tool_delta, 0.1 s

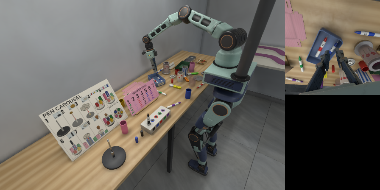R 67 631 1229, 20 97 -13, 33 5 94, 21. Base. Camera 1491, -5 60 80, 100 8 0

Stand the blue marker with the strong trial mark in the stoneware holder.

R502513498492500484500 B500500500
